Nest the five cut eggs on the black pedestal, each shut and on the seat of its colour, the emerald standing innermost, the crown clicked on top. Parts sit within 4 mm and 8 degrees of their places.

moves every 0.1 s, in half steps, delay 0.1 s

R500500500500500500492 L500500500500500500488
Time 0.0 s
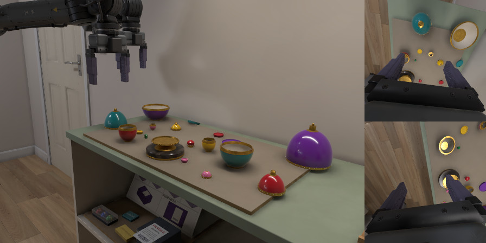C515 R447529456500600500569500573094e358486463 L451524523500600500569500573094e395476593

R498514497 L503518500
R494538492 L506544501
R490544490500496500500 L510560503
R489536488500490500500 L515560504
R488524486500480500500 L517548503500510500500
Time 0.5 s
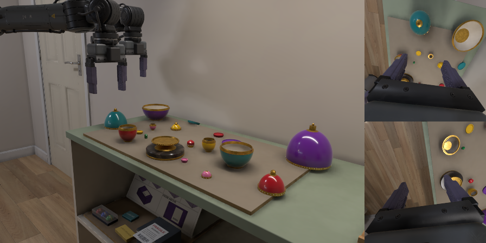C515 R446538454500600500566500575086e356487464 L454536523500600500569500573082e392477589

R488518486500472500500 L516530501500524500500
R490514485500468500500 L514520502499534498500
R487512485500466500500 L515518504499536498500
R487510485500466500500 L516518506500536500500
R487508485500466500500 L517514503500536500500
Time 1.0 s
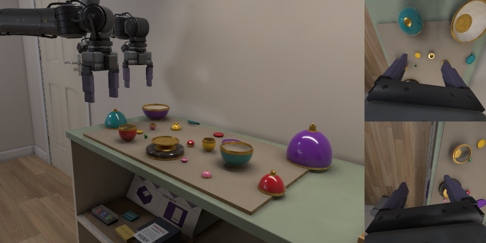C515 R442542450500600500540500592086e353488464 L458543524500600500587500549082e389479583

R489506484500466500500 L520512503500536500500
R487506482500466500500 L521512505500536500500
R486504483500466500500 L521512505500536500500
R486504483500464500500 L522510504502536499500
R486504483500466500500 L522508504502536499500
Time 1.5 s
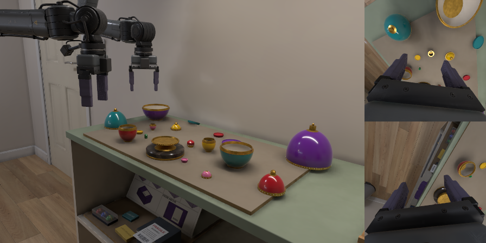C515 R439543446500600500511500599086e351488465 L463546525500600500598500519082e389480577

R487504485500466500500 L522506504500536500500
R486504483500466500500 L521506505500534500500
R486502483500466500500 L523504506500534500500
R486502483500466500500 L523504506500536500500
R486502483500466500500 L522504504500536500500
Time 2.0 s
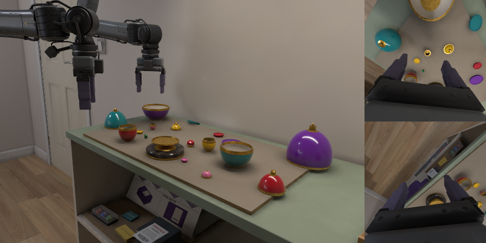C515 R435544441500600500474500597086e349488465 L470547527500600500598500481082e392483570

R486502483500466500500 L523502506500536500500
R487500482500466500500 L523500506500534500500
R487500482500466500500 L523502506500534500500
R486500483500466500500 L523502506500536500500
R489500488500476500500 L518500505500526500500
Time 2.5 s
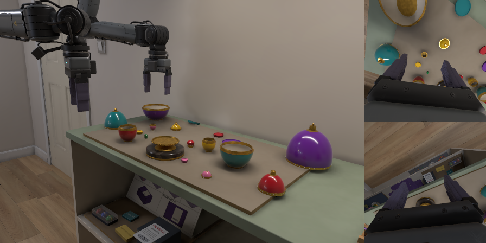C515 R431544436500600500447500585086e348488466 L476548528500600500588500452082e395485566

R497500495500490500500
L500500500500502500500
hold
L500500500
B501499502
B503497507
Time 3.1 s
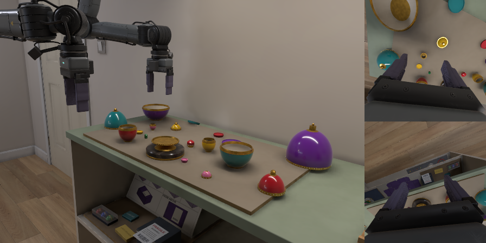C515 R430544435500600500440500580086e348488466 L477548528500600500583500445082e396485563

R499500498 B507493515
B511490523
B515487530
B518484536
B521481542
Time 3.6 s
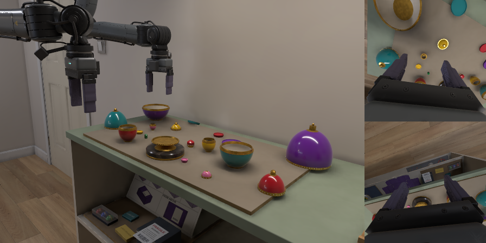C515 R438544433500600500434500575086e354488455 L477548530500600500588500452082e393485557

B524479549
B527477555
B529475560
B532473565
B534471569
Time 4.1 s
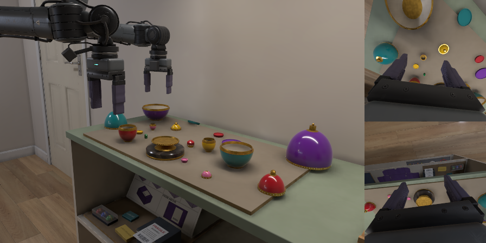C515 R454544429500600500421500562086e366488437 L475548532500600500595500469082e388485544

B536469573
B538468576
B539467578
B540467580
B541467581
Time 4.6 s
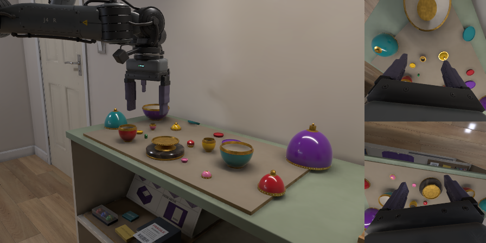C515 R481544430500600500407500537086e395488413 L472548534500600500600500497082e385485521

B541466582
B541466582
B540467581
B539467579
B538468576
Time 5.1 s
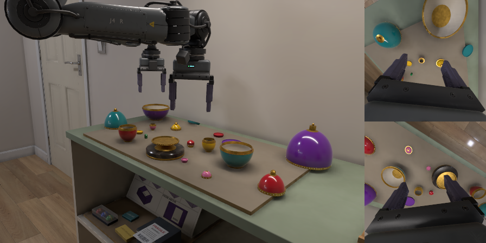C515 R509544440500600500400500506086e432488397 L468548536500600500596500528082e389485497

R500500500 B537469574
B535471571
B533472567
B531474561
B528476556
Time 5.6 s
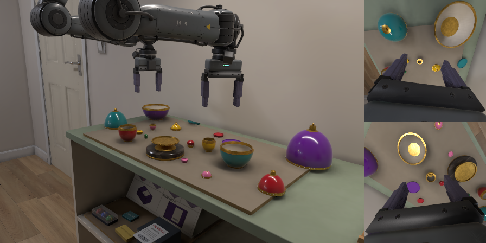C515 R532544457500600500403500476086e475488393 L464548537500600500583500556082e402485474

B525478551
B521481545
B518483538
B515486532
B512489525
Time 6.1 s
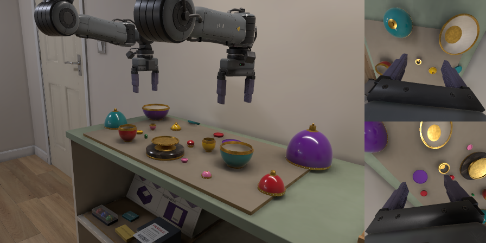C515 R542544469500600500408500460086e493488396 L462548536500600500573500569082e409485466

B509492518
B505496510
hold
hold
hold
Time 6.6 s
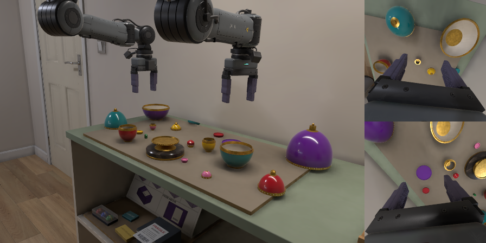C515 R545544474500600500411500455086e501488398 L461548536500600500569500573082e413485463

hold
hold
R499526506 L507512520
R499554513 L515526543
R501576519 L522536563
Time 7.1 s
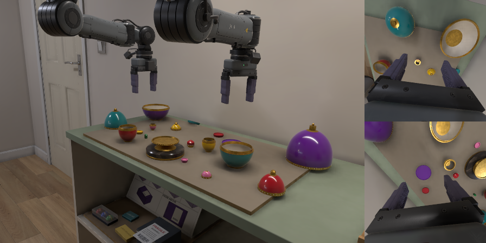C515 R545546474500600500411500455086e502488398 L461549538500600499569501573082e413486464

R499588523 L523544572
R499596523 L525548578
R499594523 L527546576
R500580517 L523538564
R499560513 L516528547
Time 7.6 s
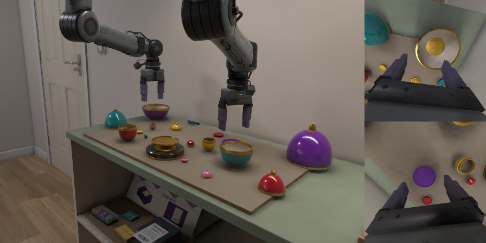C515 R545571480500600500411500455086e514486402 L468561557500600499569501573082e419489485

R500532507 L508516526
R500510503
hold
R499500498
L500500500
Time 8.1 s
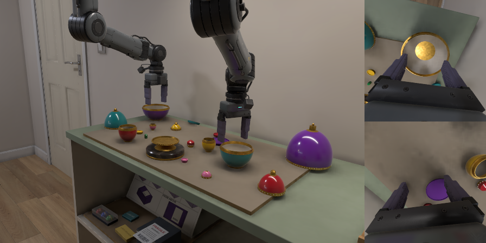C515 R545579482500600500411500455086e517485407 L470565564500600500569500573082e421489493

hold
hold
R488490504
R475484510
R457492518
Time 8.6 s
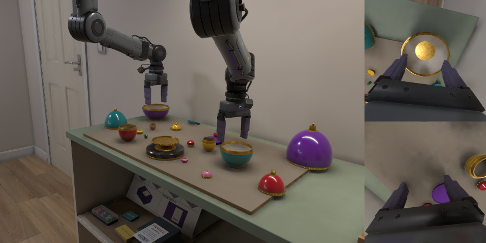C515 R543578483500600500411500455086e516485406 L470565564500600500569500573082e421489493

R447504522
R449510521
R463510514
R481506508
hold
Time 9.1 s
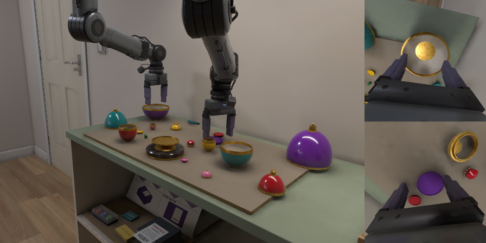C515 R532579487500600500411500455086e513485408 L470565564500600500569500573082e421489493

hold
hold
hold
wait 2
R487496506511500505500
R479494512519500509500
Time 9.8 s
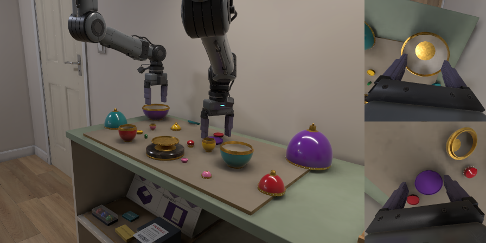C515 R530578489498600504411500455086e512486407 L470565564500600500569500573082e421489493

R485496506513500508500
hold
hold
hold
R498512504
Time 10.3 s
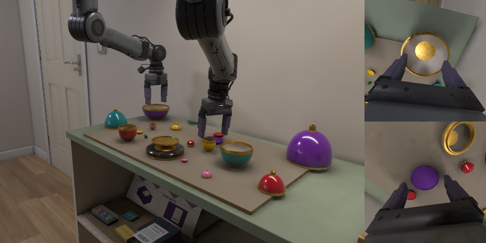C515 R528578489495599509411500455086e510486405 L470565564500600500569500573082e421489493

R499520506
R499520506
R500516500
R499508498
R500502500
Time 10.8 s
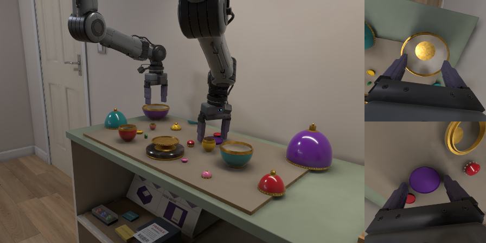C515 R528582490495599509411499455086e511485408 L470565564500600500569500573082e421489493

hold
R500500500500500500483
R500500500
hold
hold
hold
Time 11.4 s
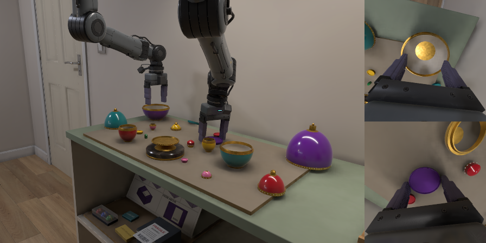C515 R528582490495599509411499455071e511485408 L470565564500600500569500573082e421489493

hold
R496486498
R490462492
R471450476
R448450458
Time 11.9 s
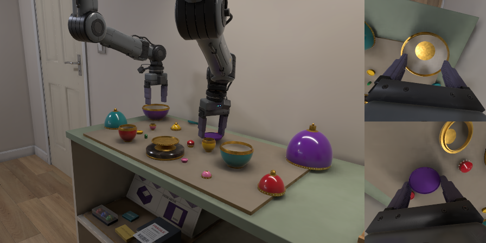C515 R525575488495599509411500455071e508487402 L470565564500600500569500573082e421489493

R429460445
R421470440
R420478439500500500500
R420482439
R419486437
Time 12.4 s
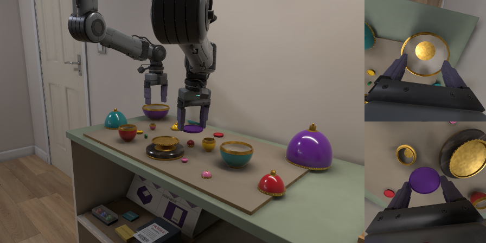C515 R507567473495599509411500455071e500489384 L470565564500600500569500573082e421489493

R419492437
R429504445
R448520461
R469524477
hold
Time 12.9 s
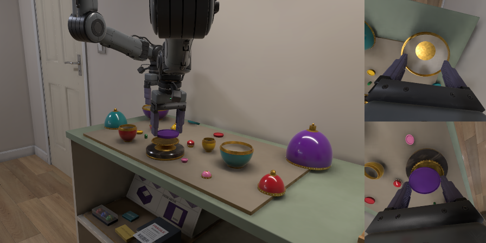C515 R488569459495599509411500455071e500487368 L470565564500600500569500573082e421489493

hold
hold
R498500501
L500508500
R500500500 L500522500
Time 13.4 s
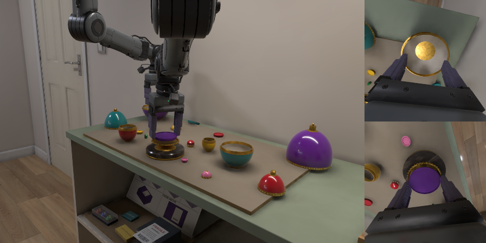C515 R488569459495599509411500455071e500487368 L470566564500600500569500573082e421489493

R500506500 L500528500
R500516503 L500524500
R501516504500500500507 L498516501500500500512
R501508502
hold
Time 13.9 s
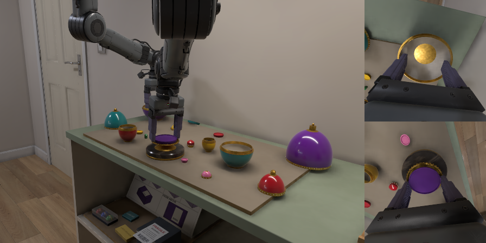C515 R488572459495599509411500455071e501487369 L470571564500600500569500573082e421489496

hold
hold
hold
R503486498499496498474 L502490489
R511462495499492498500 L505470472
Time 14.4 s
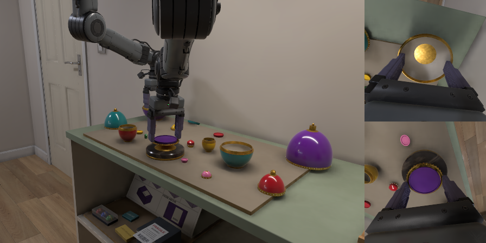C515 R488571459495599509411500454078e501487369 L470570563500600500569500573093e420489495

R534454486499486498500 L510462444
R566464473496478498500 L515468416
R590480461495474496500 L516478398
R596494459495474496500 L517484395
R597504461495474496500 L516488394
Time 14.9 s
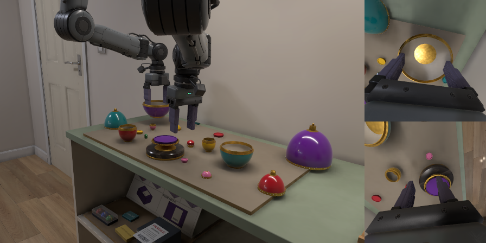C515 R507563451496600505422501437052e498486363 L474563541500600500569500573093e412488479

R596508462495474496500e493500500 L518488394
R594508461498474497500e501502504 L518488394
R596506459498474497500e515502507 L517488395500500500500
R592506464497476495500e524502510 L518488397
R574504473495480496500e526502509 L518488397
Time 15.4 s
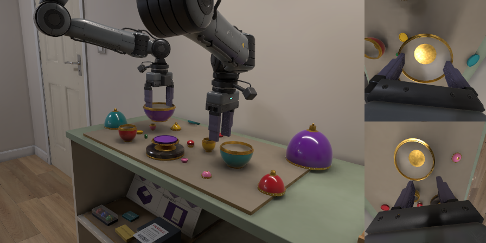C515 R531565441499600502439501421052e498486364 L479560514500600500568500573093e401485475

R548504481496488498500 L517490395
R523502491 L517488392
L518488394
L518488394
L518488394
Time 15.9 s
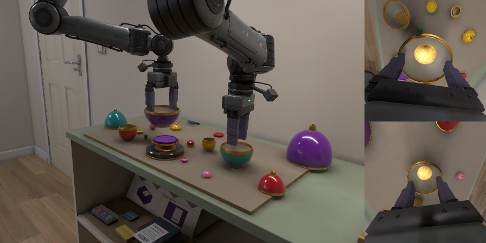C515 R539566438500600500445500417052e502486366 L484556482500600500568500573093e396484488

L517490392
L515498404
L512506420
L509508447
L506504477
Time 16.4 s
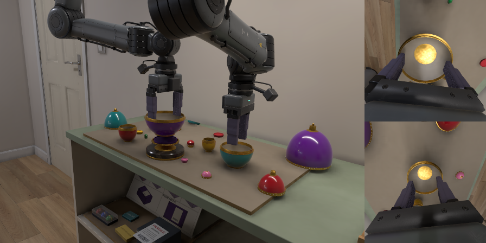C515 R540566438500600500445500417052e502486366 L488556458500600500568500573093e406487494

hold
hold
hold
hold
L500512500
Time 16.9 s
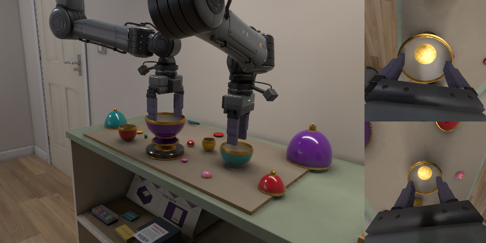C515 R539566438500600500445500417052e502486366 L488556458500600500568500573093e406487493

L500524500500500500490
L500516500
L500504500
hold
hold
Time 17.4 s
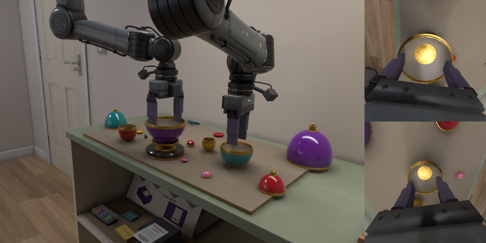C515 R539566438500600500445500417052e502486366 L488560458500600500569500573085e407487492

hold
L501496502
L502472503499496498500
L501450504498492497500
L500464503499494498500
L500488500
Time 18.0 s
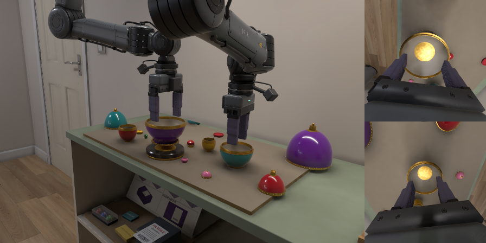C515 R540566438500600500445500417052e502486366 L488554458501600499566500575083e405487493

hold
L500500500
hold
L504496512499496498483
L513480542497484495500
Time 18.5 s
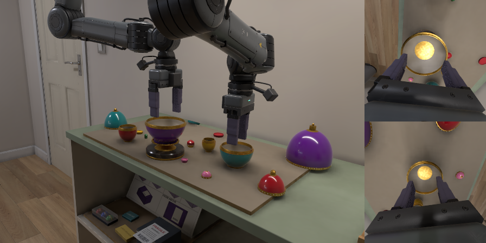C515 R540566438500600500445500417052e502486366 L489552459502600499565500576083e404487493

L521476575493472493500
L526496592493468493500
L523520596494468492500e496498449
L526530599494468492500
L526534606493466490500
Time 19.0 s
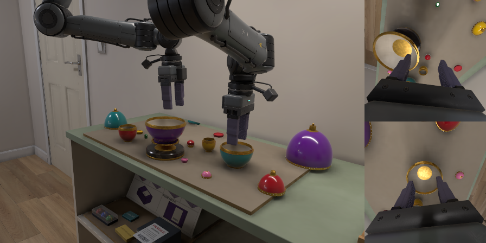C515 R539566438500600500445500417052e502486366 L495552480509599495544501590066e400486482

L525534598493468490500
L525534595494470492500
L527532598494470492500
L526532599494468492500
L525532598494468492500
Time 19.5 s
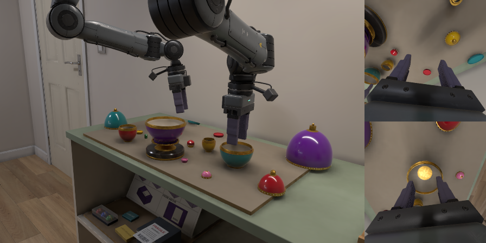C515 R539566438500600500445500417052e502486366 L502562511520598492512506599066e415488472

L525532598494468492500
L526530596493470490500
L526530599494470492500
L526532599494468492500
L525530595494470492500
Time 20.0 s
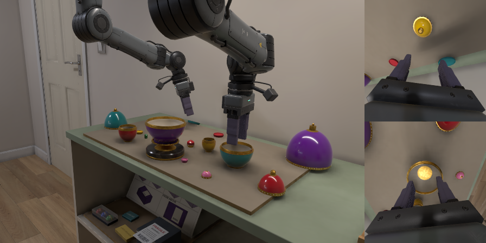C515 R539566438500600500445500417052e502486366 L509571538531595493483513598066e433489482

L521524578495474493500
L514518558497480495500
L505510531
hold
hold
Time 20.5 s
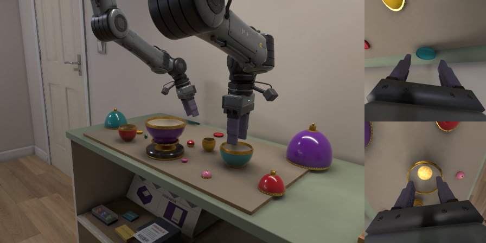C515 R540566438500600500445500417052e502486366 L512575551535593494469517594066e440487492

hold
L507518500
L512534496
L513532498
L509524499
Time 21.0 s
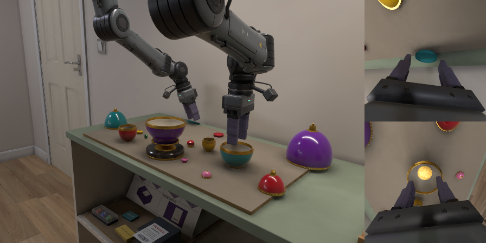C515 R540566438500600500445500417052e502486366 L514580551535593494470517594066e441487494

L504512499
L502504499
hold
L500500500500500500485
hold
hold
